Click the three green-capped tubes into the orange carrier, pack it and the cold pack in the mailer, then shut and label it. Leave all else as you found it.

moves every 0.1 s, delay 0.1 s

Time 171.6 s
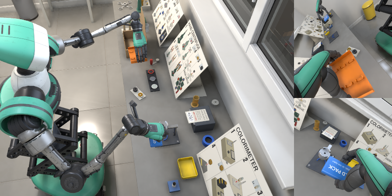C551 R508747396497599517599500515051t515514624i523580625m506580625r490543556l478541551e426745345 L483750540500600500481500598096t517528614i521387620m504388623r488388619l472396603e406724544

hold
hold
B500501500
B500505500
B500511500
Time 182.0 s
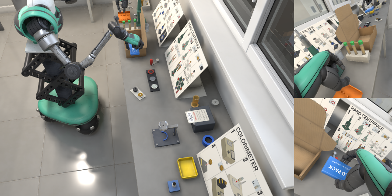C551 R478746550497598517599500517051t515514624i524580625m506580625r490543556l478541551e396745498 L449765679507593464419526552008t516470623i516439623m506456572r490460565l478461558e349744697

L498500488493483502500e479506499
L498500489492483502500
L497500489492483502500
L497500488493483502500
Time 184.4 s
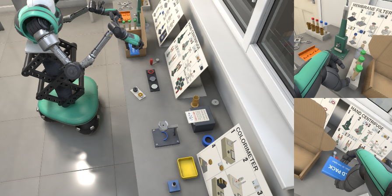C551 R478746550497598517599500517051t515514624i524580625m506580625r490543556l478541551e396745498 L446768649558570459442500419017t515476624i515431625m506456574r490460566l478461559e326769656

hold
L507509492e506501500
L515517484e511500504
L517515483e514500503
L515509487
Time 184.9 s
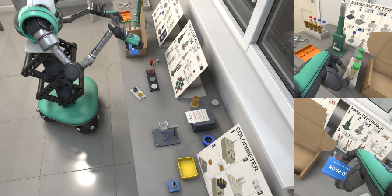C551 R478746550497598517599500517051t515514624i524580625m506580625r490543556l478541551e396745498 L449772646558570459442500419017t515476624i515431625m506456575r490460566l478461559e328770657

L509504493
hold
hold
L499500500
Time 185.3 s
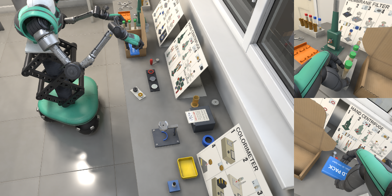C551 R478746550497598517599500517051t515514624i524580625m506580625r490543556l478541551e396745498 L454774642558570459442500419017t515476624i515431625m506456575r490460566l478461559e332770656

Lt500497500i500502500
Rt502518497 Lt500495500i500504500
L500499501
Lt500496500i500504500
Lt500496500i500504500
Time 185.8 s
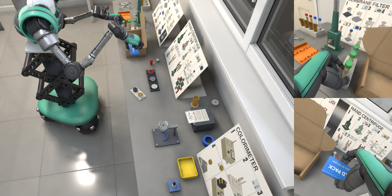C551 R478746550497598517599500517051t516514624i524580625m506580625r490543556l478541551e396745498 L454775642558570459442500419012t515472624i515434625m506456574r490460566l478461559e332770656

Li500504500
Lt499497500i500504500
Lt499496500i500504500
Lt500496500i501505500
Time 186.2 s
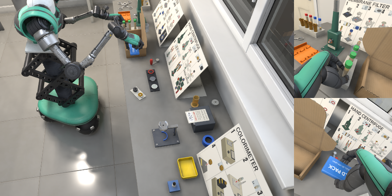C551 R478746550497598517599500517051t516514624i524580625m506580625r490543556l478541551e396745498 L454774642558570459442500419006t515468624i515438625m506456574r490460566l478461559e332770656

Lt501496499i501504499r500500499
Lt501487495i502513495m500500497r500500497l501499498
Lt502478491i503522490l501499497
Lt503476490i504523490m500500497r500500497
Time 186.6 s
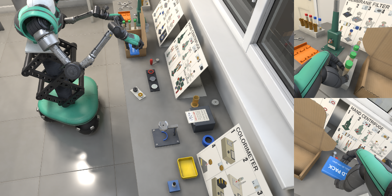C551 R478746550497598517599500517051t516514624i524580625m506580625r490543556l478541551e396745498 L454774642558570459442500419003t515466624i516440625m506456573r490460565l479461558e332770656

Lt503476490i504523490m500500497r500500497l501499498
Lm500500497r500500497l501499498
Lm500500497r500500497l500500498
Lt503478491i500524489m500500497r500500497l500500498
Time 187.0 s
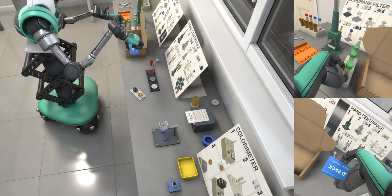C551 R478746550497598517599500517051t516514624i524580625m506580625r490543556l478541551e396745498 L453775642558570459442500419001t514464623i522441625m506456569r490460561l479460555e332770656

hold
L499498500t506479492m500500497r500499497l500499498
Rt500518497 L499489500
L499478500t507477491i504523490m500500497l500499498
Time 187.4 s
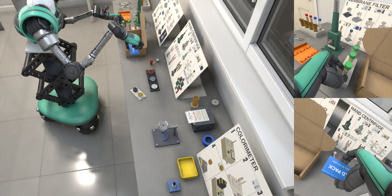C551 R478746550497598517599500517051t516514624i524580625m506580625r490543556l478541551e396745498 L454774642558570459442500419002t513465623i516441625m506456567r490460559l478460553e332770656

L499469500
L499467501501501501500m500499498r500499499l500499499
L499477505503502502500i499524489
L499490510506503503500
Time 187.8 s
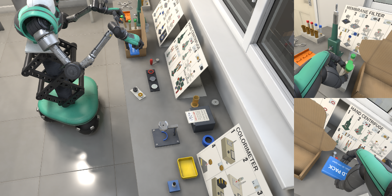C551 R478746550497598517599500517051t515514624i524580625m506580625r490543556l478541551e396745498 L453761643557571459441501419001t514464623i523441625m506455563r490459557l478458551e337770656

L498499515509506506500t508478491r500499499e507494521
L497503518512508507500e507492526
L497505521514508508500i504523490r500499499e506492526
L497504521514508508500t501477491e506491525
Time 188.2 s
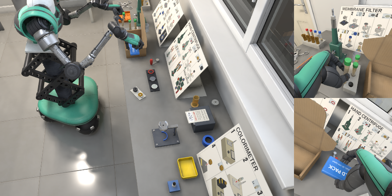C551 R478746550497598517599500517051t515514624i524580625m506580625r490543556l478541551e396744498 L452762650547582466434507425002t520465624i516441625m506455563r490458556l478458551e340767664

L497501521514508508500t498484495i502516494m500500499
L496501521514509508500t497490497i496511496
L496501521513509508500t501490497
L496500520513508508500i499510497
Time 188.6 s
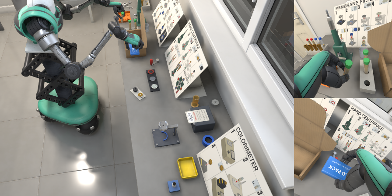C551 R478746550497598517599500517051t515514624i524580625m506580625r490543556l478541551e396745498 L450763660532592479424513437004t517466624i517441625m506455562r490457556l478458551e343763675

L496499520514508508500
L497499520514508508500
L497500520514508509500
L496500520514508508500t499490497m500500501
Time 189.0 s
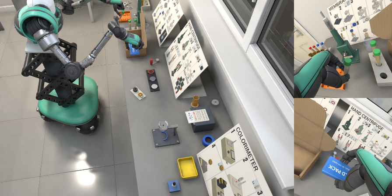C551 R478746550497598517599500517051t515514624i524580625m506580625r490543556l478541551e396745498 L448763669519598496415514449004t519466624i516440626m506455562r490457556l478458551e345758683

L496500521514509508500
L496501521514509508500
L496502520514508508500
L496505520514508508500
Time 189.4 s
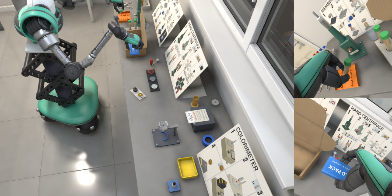C551 R478746550497598517599500517051t515514624i524580625m506580625r490543556l478541551e396745498 L446764678508599513408512462004t518466624i516440626m506455563r490457556l478458551e346752690

L496511520514508508500
L496515519514508508500t499490497i502511496
L496519520514508508500
L496521519513508507500
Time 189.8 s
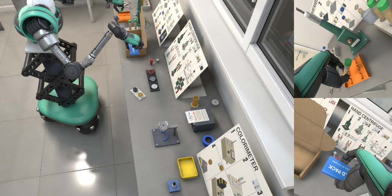C551 R478746550497598517599500517051t515514624i524580625m506580625r490543556l478541551e396745498 L443769689498593536403506477004t518466624i516440625m506455563r490457556l478458551e345747695

L497519515511507506500
L497514511508505504500t498489497
L498507506504503502500
hold
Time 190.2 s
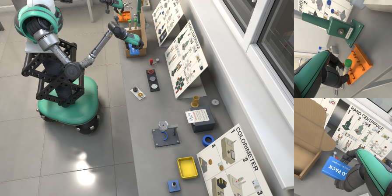C551 R478746550497598517599500517051t515514624i524580625m506580625r490543556l478541551e396745498 L442776695494587548401501486004t517467624i516441625m506455563r490457556l478458551e342745698

hold
hold
hold
L501509500500501500500t501487496i502512496
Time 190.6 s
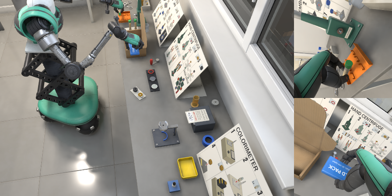C551 R478746550497598517599500517051t515514624i524580625m506580625r490543556l478541551e396745498 L442776696494587549401500487004t515467624i516441625m506455563r490457556l478458551e342745698

L502518499500503500500t501486495i502513495
L501521499t501484495i502515495
L500520499
L500514500497500500500
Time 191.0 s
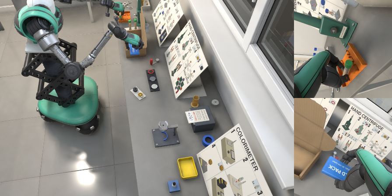C551 R478746550497598517599500517051t515514624i524580625m506580625r490543556l478541551e396745498 L442783695495587549401500490003t516466624i516441625m506455563r490457556l478458551e341746698

L500508501493500499500
L499505503488500499500
L499505504484500499500e492492507
L499505504482500499500t502482494i503519493
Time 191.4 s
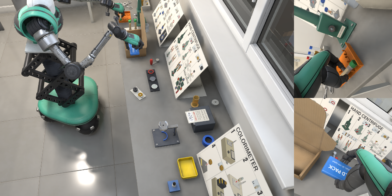C551 R478746550497598517599500517051t515514624i524580625m506580625r490543556l478541551e396745498 L442786695497592538401501490003t515466624i516440625m506455563r490457556l478458551e339746698

L499505505482500499500t503478492i504522491
L499505505482500499500t504475490i505525489
L499505504483501499500t504472488i506528487
L499505504485501499500t504469486i506530485
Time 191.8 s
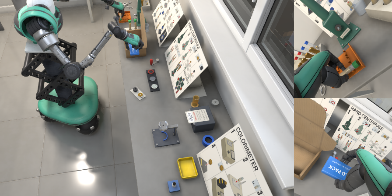C551 R478746550497598517599500517051t515514624i524580625m506580625r490543556l478541551e396744498 L442786696499599513401501490003t515466624i516441625m506455563r490457556l478458551e336743700

L499505503489500500500t504468485i506531483
L499505502494500500500
hold
hold
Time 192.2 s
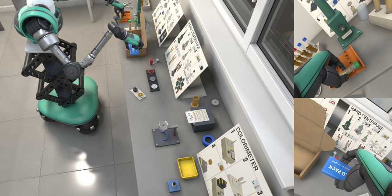C551 R478746550497598517599500517051t515514624i524580625m506580625r490543556l478541551e396744498 L442786696501600500400501490002t515465624i516441625m506455563r490457556l478458551e334742701

Rm500491499 L499503500t505465483i507535481
L499501499t505463480i507537478
L500503499t505462480
L500507500
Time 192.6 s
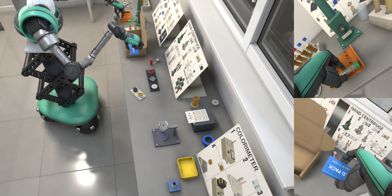C551 R478746550497598517599500517051t515514624i524580625m507580626r490543556l478541551e396744498 L442786696501600500400501490002t515465624i516441625m506455563r490457556l478458551e334742701

L499511500
L499514500499500501500
hold
L499514500
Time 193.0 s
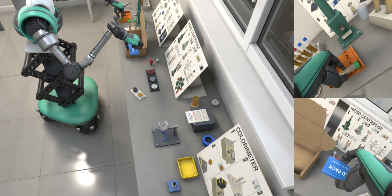C551 R478746550497598517599500517051t515514624i524580625m507580626r490543556l478541551e396744498 L442787696502600500401502490002t515465624i516441625m506455563r490457556l478458551e334742701

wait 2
L499507500t502479492i503521492
L499501500t500501500i500501500
L500499500i500499500
L500496501t500501500i500499500
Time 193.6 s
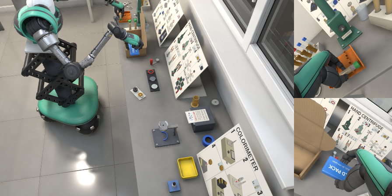C551 R478747550497598517599500517051t515514624i524580625m507580626r490543556l478541551e396745498 L442786696501600500401501490003t515466624i515440626m506455563r490457556l478458551e334742701

L499484500t500501500i500498500
L500471499t500502500i500498500
L501470495498497499500t500508500i500493500m500502503r500501504l501502502
L502475490495494497500t500507500i500495500m500501504l500501503
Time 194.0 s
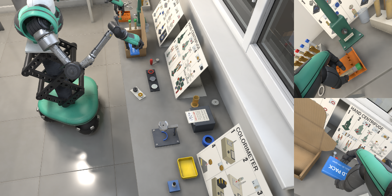C551 R478746550497598517599500517051t515514624i524580625m507580626r490543556l478541551e396744498 L442782696500600500400500490006t515468624i515438626m506455563r490457556l478458551e334740703

L504481484492491496500m500501507r500502507l501502506
L506484479490488495500t500501500l500501504
L507488476488487494500r500500504
L507493475488487493500m500500502r500500502l500500502
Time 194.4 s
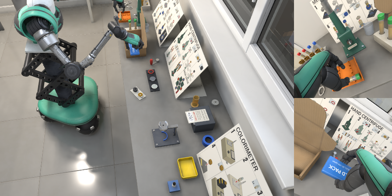C551 R478746550497599517599500517051t515514624i524580625m507580626r490543556l478541551e396744498 L444771689507599490403504477015t515475624i516432626m506457569r490459562l478460556e335742701

L506497474488487493500m500500502r500500502
L506499474488487493500m500500502
Rt502518497i499492499 L507500475489487493500m500500502r500500502l501500501
L507500475489487494500m500500502
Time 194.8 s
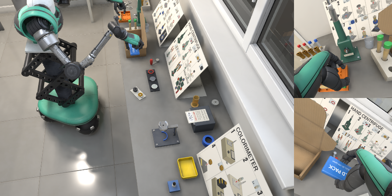C551 R478746550497599517599500517051t515514624i524580625m507580626r490543556l478541551e396744498 L448769677521594475410508457015t515474624i516432626m506457572r490459565l478460558e335750694

L506501474488487494500m500500502
L506501474488486493500l500501501
L506501474488486493500
L506500474489487494500
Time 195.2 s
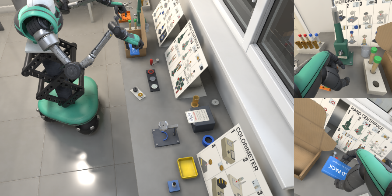C551 R478746550497599517599500517051t516514624i524580625m507580626r490543556l478541551e396744498 L452769666536586465422508438015t515474624i516432626m506457574r490459566l479461559e336759682

L506500474489487494500
L506500475489487493500
L505500479491490494500e500511473
L503500484493493496500e501507481
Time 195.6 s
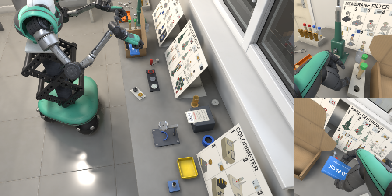C551 R478746550497599517599500517051t516514624i524580625m507580626r490543556l478541551e396744498 L455769654552575460436503423015t515474624i516432626m506457574r490459566l479461560e336766667

L502500492496496498500e501504489
Le500501496
hold
hold
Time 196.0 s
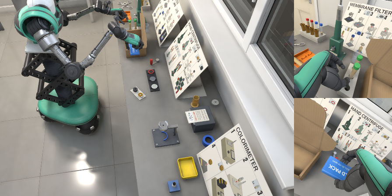C551 R478746550497598517599500517051t516514624i524580625m507580626r490543556l478541551e396745498 L457768650558570459442500419015t515474624i516432626m506457574r490459566l479461560e336768662

L507509495t500501500i499498500
L515516490
L518514489
L515509490t500501500
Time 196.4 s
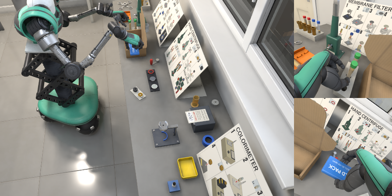C551 R478746550497599517599500517051t516514624i524580625m507580626r490543556l478541551e396745498 L461773647558570459442500419016t515475624i515431626m506457574r490459566l479461560e338769660

L508504494
hold
L500499499
hold
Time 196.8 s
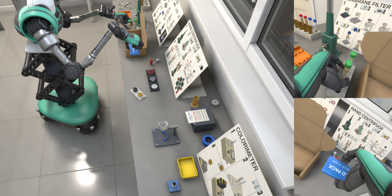C551 R478746550497598517599500517051t516514624i524580625m507580626r490543556l478541551e396745498 L464775645558570459442500419017t515476624i515430626m506457574r490459566l479461560e342769658

L500500500
hold
Lt500495500i500506500
L499500501
Li500507500
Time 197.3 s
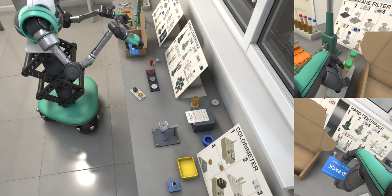C551 R478746550497598517599500517051t516514624i524580625m507580626r490543556l478541551e396745498 L464775645558570459442500419014t515474624i515433626m506457574r490459566l479461560e342769658

L500499501t500496500i501507500
Lt500497500i501507500
Lt500497500i501507499
Rt500518498m499490498 Lt500501500i500503499
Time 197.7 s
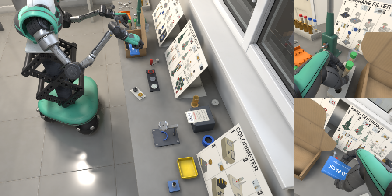C551 R478746550497598517599500517051t516514624i524580625m507580626r490543556l478541551e396745498 L464774646558570459442500419006t515469624i516440626m506457574r490459566l479461560e342769658

Lt501491497i502510496m500500499r500500499l500499499
L499494500t502480494i503518493m500500497r500500497l501500497
L499483500t503473490i504523490
L500472500m500500497r500500497l501499497e511497504
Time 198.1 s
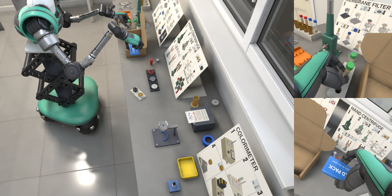C551 R478746550497598517599500517051t515514625i524580625m506580626r490543556l478541551e396745498 L464774646558570459442500419004t515469624i516443625m507457573r490459565l479461559e342769658

L500465501i505524489m500500497r500500497l501500497e516496505
L499469503502501502500m500500497l500500498e516495507
L499480508505503504500m500500497r500500497l500500498
L500489513509506505500
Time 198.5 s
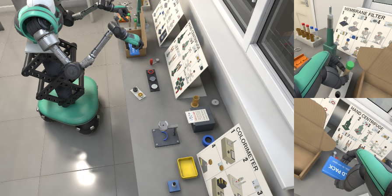C551 R478746550497598517599500517051t515514625i524580625m506580626r490543556l478541551e396745498 L464760647556572460441501419003t515468624i516443625m507457569r490460561l479461555e348767660

L500493518512507506500m500500497r500500497l500499498
L499493520513508507500
L499494520513508508500
L499495520514508508500m500500497r499499498l500499499
